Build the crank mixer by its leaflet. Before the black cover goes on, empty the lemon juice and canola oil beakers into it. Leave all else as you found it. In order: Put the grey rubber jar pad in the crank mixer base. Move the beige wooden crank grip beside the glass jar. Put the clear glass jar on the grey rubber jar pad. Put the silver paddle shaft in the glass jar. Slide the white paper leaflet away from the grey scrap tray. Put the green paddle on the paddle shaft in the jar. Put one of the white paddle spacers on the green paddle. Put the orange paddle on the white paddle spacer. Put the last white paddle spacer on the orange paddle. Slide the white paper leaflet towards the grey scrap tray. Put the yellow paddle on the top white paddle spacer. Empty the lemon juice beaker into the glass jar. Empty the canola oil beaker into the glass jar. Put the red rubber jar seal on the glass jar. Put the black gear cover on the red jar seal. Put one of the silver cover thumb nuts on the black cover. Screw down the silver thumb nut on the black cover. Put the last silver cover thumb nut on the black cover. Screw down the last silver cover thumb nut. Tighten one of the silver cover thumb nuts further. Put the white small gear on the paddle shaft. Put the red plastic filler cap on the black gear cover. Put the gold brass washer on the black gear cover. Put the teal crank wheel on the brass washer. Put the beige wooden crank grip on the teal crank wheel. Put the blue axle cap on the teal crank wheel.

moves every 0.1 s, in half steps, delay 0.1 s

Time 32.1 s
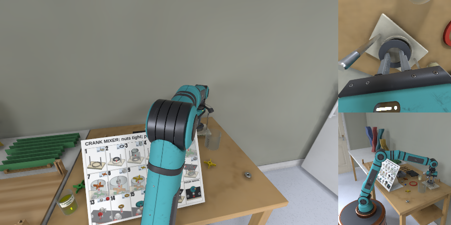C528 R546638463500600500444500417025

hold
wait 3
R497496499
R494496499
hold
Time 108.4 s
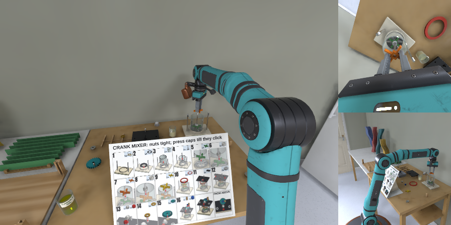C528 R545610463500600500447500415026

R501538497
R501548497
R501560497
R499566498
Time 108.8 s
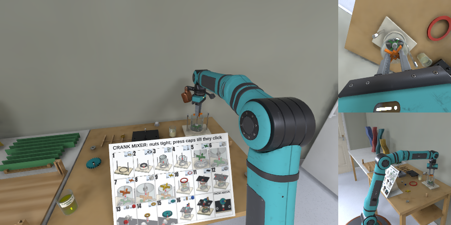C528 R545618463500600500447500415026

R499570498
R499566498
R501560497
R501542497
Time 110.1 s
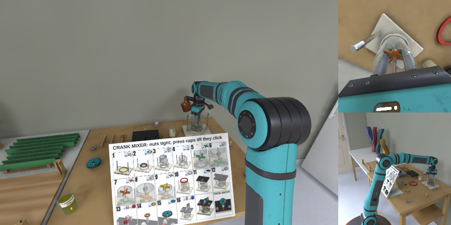C528 R544632463500600500447500415034

R501496497
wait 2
R501472497
R502444499
R502406499
R499384498
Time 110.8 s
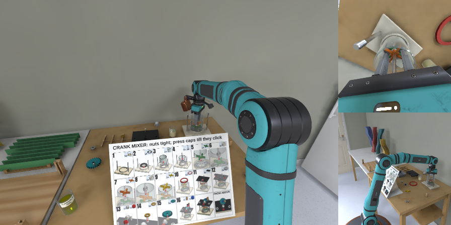C528 R544629463500600499447500415034

R500384496500502500500
R495396489
R486420474499508498500
R471442454498512497500
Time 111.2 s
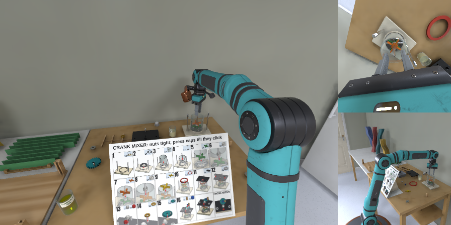C528 R544612462500600500446500416034

R452466426497520495500
R438488404496524493500
R427506387494528492500
R423522380494530492500
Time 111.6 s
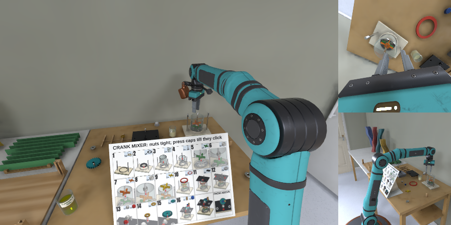C528 R538606454502600498439500421034

R421532379494532492500
R420540378492532494500
R421546379492532494500
R423550381491530495500
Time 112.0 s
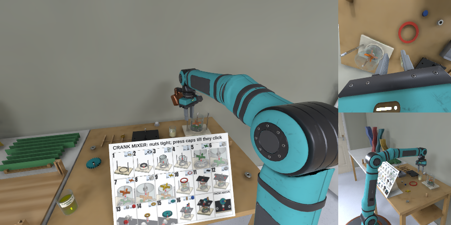C528 R526610436506600494427501431034

R423556381491530495500
R425558382491530495500
R426564384491530496500
R427568386491530496500
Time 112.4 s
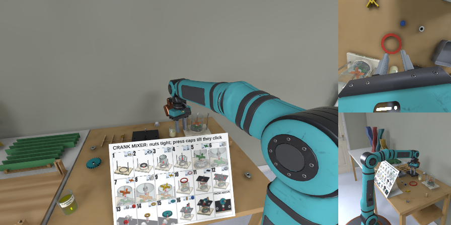C528 R514619418508599489417500444034

R431574391490528496500
R435576399492526498500
R449574420494520499500
R463566443496514500500
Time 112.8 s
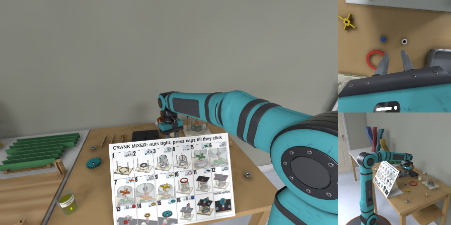C528 R503630401508598483410501457034

R480544467
R492524484498504499500
hold
hold
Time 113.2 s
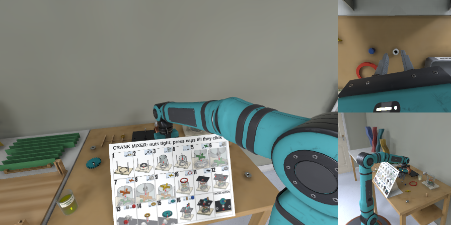C528 R498639394508598481407500463034

R501498498
hold
R501500498
R501514498
R500532500
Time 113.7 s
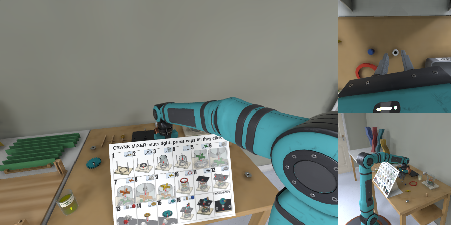C528 R498639394508598481407500463034

R500544500
R500546500
R501532498
hold
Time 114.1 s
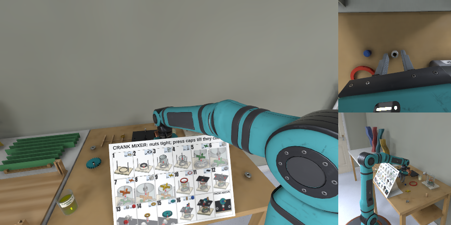C528 R498646394508598480407500463034

hold
hold
R501498498500500500477
hold
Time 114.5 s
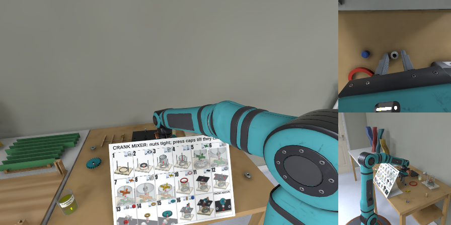C528 R498647394508598481407500463034

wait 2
R503496499
R503482499
R503462497
R501440496
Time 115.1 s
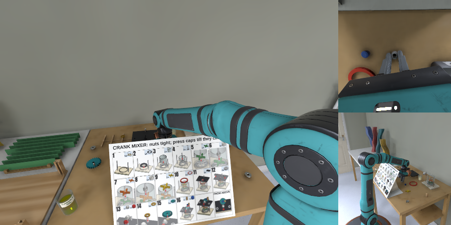C528 R498646394508598480407500463019

R501426496
R501426498
R501436498
R503456499
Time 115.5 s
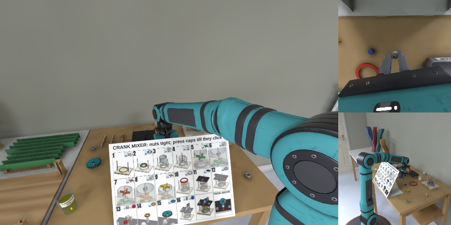C528 R498637394508598481407500463019

hold
R503488499
hold
hold
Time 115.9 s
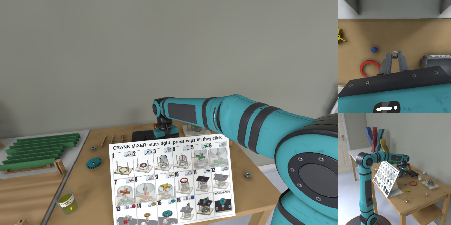C528 R498632394508598480407500463019

hold
R511484511
R521470528
R541452555
R557442579500502500500
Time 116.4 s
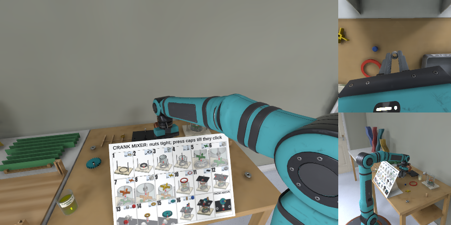C528 R499631395508598480407500463019

R569436598
R578436608500502500500
R581436613
R584438616502502501500
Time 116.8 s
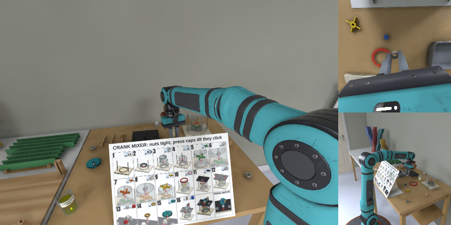C528 R508622409507598480407500464019

R583440618
R585442618
R586444618501502498500
R585448620
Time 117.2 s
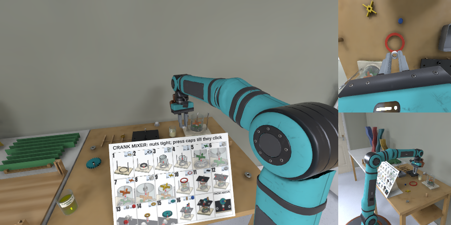C528 R520613427507598480406499465019

R586452619501502498500
R586458619
R583468616500502500500
R578480607
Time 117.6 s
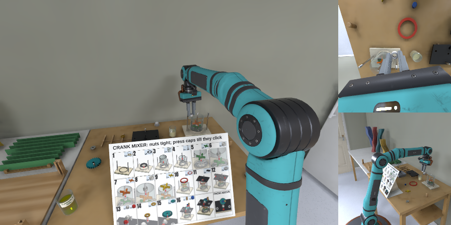C528 R535605448507598480406500466019

R562498586
R545510559
R525512532
hold
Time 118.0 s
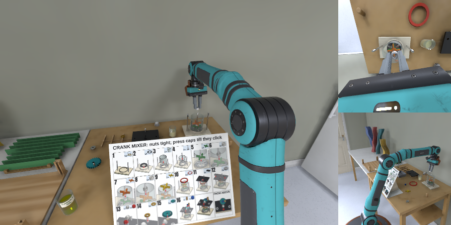C528 R543604460506598480406499467019

hold
hold
hold
R501518498
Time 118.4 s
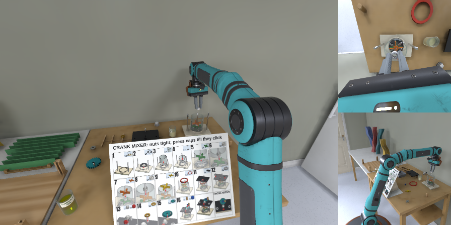C528 R545605462507598480406500466019

R501536498
R501546498
R500542500
R500542500
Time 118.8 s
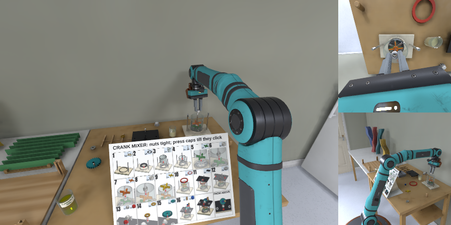C528 R545610462507598480406500466019

R501548498
R501560498
R501568498
R500572500
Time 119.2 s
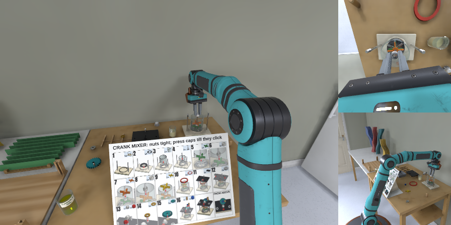C528 R545618463507598480406500466019

R501568498
R501548498
R501526498
hold
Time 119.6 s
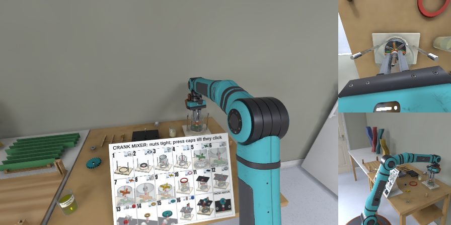C528 R544629463507598480406500466019

hold
hold
R501500498500500500514
R501500498500500500508
hold
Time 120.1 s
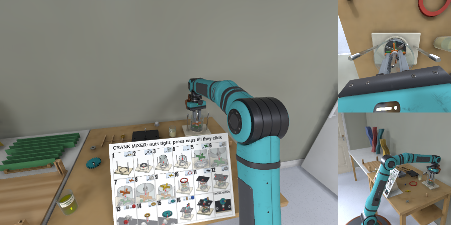C528 R544629463507598480406500466031

hold
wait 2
R501468498
R501440498
R501404498
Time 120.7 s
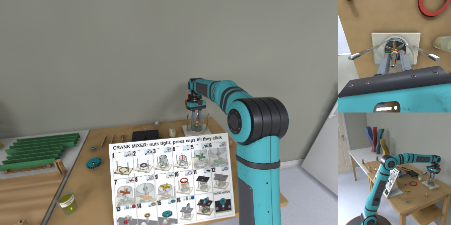C528 R544626463507598480406500466027

R501384496
R498382489501496503500
R492388474502492505500
R481398446505480510500
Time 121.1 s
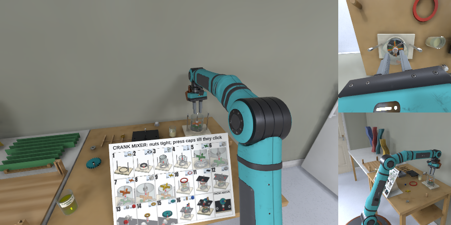C528 R544611462507598480406499466027

R468404420507470515513
R457412392508460523500
R449420379510454526500
R445430368508450529500
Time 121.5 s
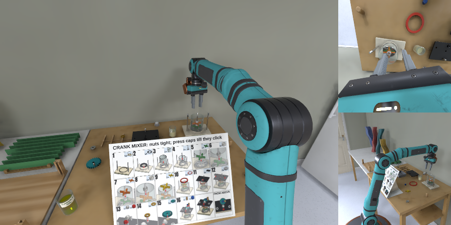C528 R539597451501599485413494451040

R443438363506450532500
R442444359503450531500
R442448357501450534500
R441452356497450533500
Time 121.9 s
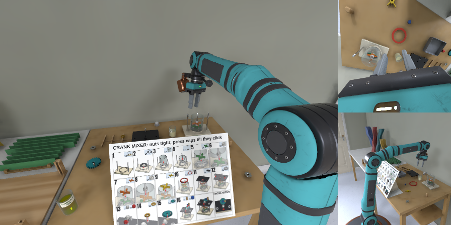C528 R530588430489599487431483430040

R441456353496450534500
R441460351492450532500
R441462349491450533500
R440466348487450530500
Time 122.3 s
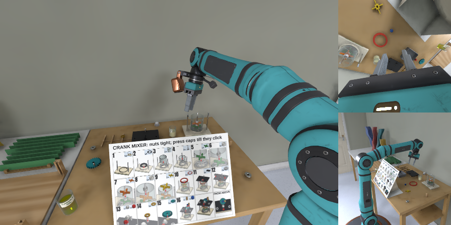C528 R521582408477595481455472415040

R442470346486452531500
R442474344483452528500
R443478344481452527500
R446486348479454525500
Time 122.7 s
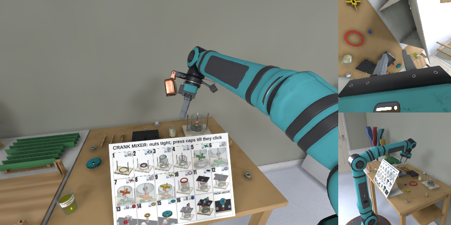C528 R512577385470590467484462409040

R450496358479458523500
R460510384481466517500
R473518416486476512500
R485518451
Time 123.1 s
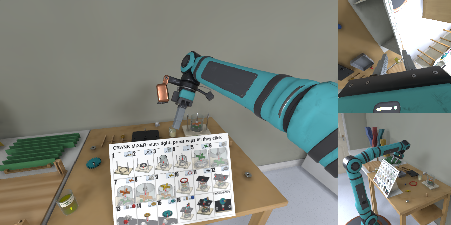C528 R505577364469583453508453412040

R493510475
R498504488498498502500
hold
hold
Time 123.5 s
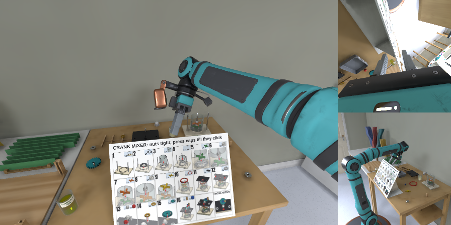C528 R503579360470580449513450414040

hold
R495514491
R490528482
R486540474
R484544469
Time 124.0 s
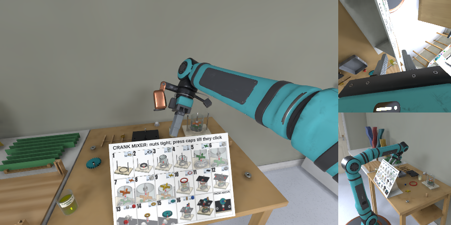C528 R502581359470580449513450414040

R484544469
R486542472
R489528478
hold
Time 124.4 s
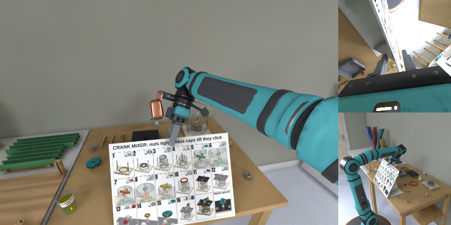C528 R500589354470580449513450414040

hold
hold
R500500498
R500500498500500500460
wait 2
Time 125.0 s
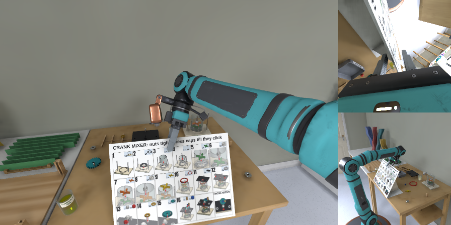C528 R499590353470580449513450414040

hold
hold
hold
hold
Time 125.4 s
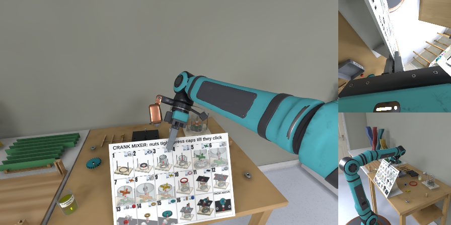C528 R499590353470580449513450414002

hold
R502490498
R502480498
R502474498
hold
R500486498
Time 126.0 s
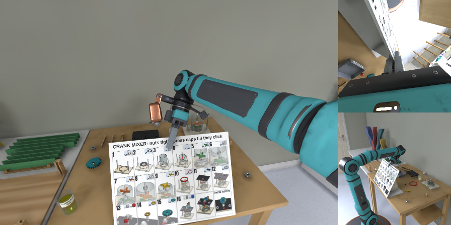C528 R499589353470581449512450414003

hold
R500494498498500500500
hold
hold
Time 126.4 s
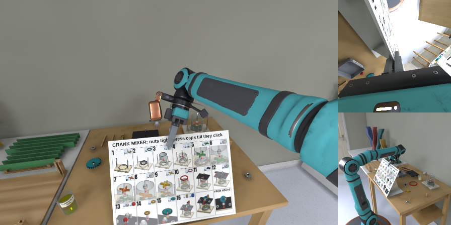C528 R499587353470581449513450414003

R480496501498496500500
R455496504498494500500
R424496509500488500500
R407498512500488500500
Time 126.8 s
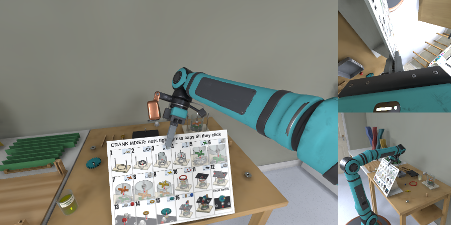C528 R497587354471580448514450415003

R407498510500486502500
R417500508498488502500
R441508506
R465516502
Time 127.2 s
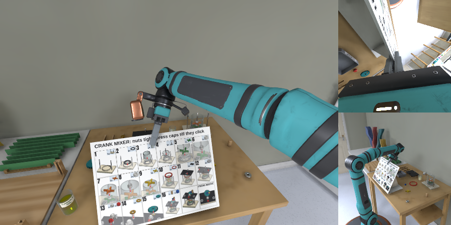C528 R483587356474580446520450416003

R484516500500498500500
R494510499
hold
hold
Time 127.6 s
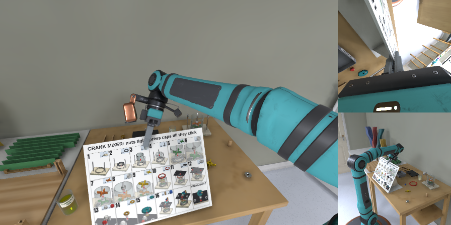C528 R478590356475580446521450416003

hold
hold
R501498496500500500531
hold
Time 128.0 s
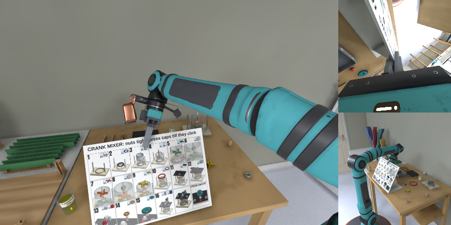C528 R478590356475580446522450416003

hold
R502498499
hold
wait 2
R509476513
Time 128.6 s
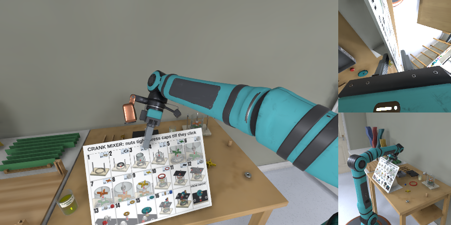C528 R478590356475580446521450416034

R516454527
R519438538
R521436540
R518442536502502500500
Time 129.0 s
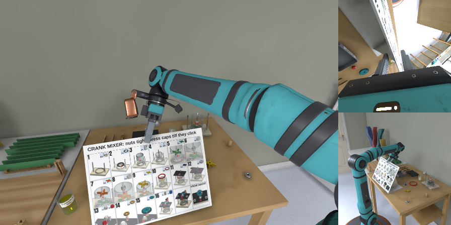C528 R480584360475580446521450416034

R521454532504508499500
R532472543509520496500
R549496561514532493508
R569526580519546490500
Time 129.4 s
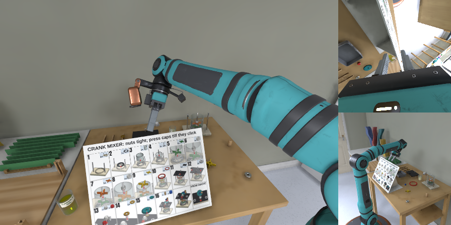C528 R482578366474581448518451415034

R587552591523554485500
R600572590526562480500
R607584583526564478500
R612592573524566474500
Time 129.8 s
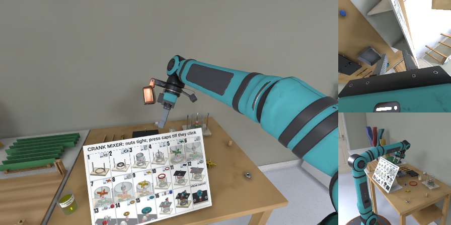C528 R494584378468588464492460409042

R617596562522566474500
R620600549519566472500
R622604538516564470500
R624606527513564469500
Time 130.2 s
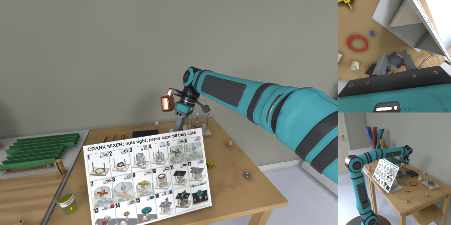C528 R511598389471594485457473414042

R624608517509562469500
R623610507507562470500
R622610497503560470500
R618612487502556472500
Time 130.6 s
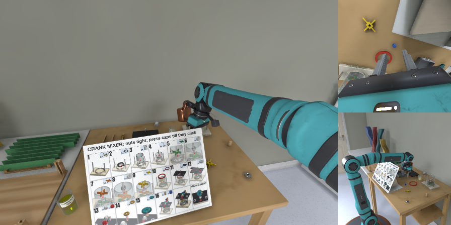C528 R529615393483598497428485433042

R609610481500550474500
R588600477500540478500
R565582479500530484500
R538556486
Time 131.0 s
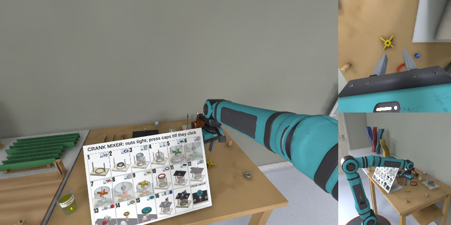C528 R546632391495600500411496455042

R519530491
hold
hold
hold
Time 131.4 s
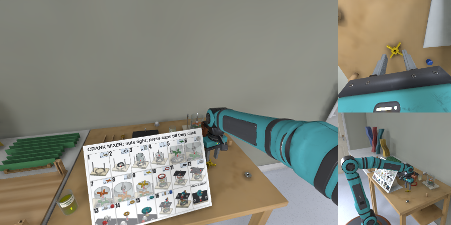C528 R551639390499600500407500462042

hold
R498516499
R497534501
R497546503
R497548501
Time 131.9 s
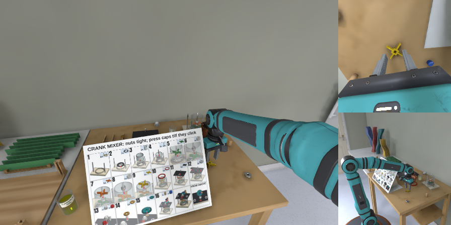C528 R551641390500600500407500462042

R498534499
hold
hold
hold
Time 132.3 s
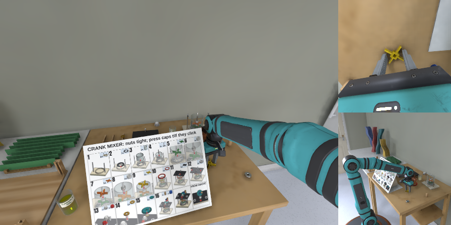C528 R550647390500600500407500462042

R501500498500500500476
hold
hold
hold
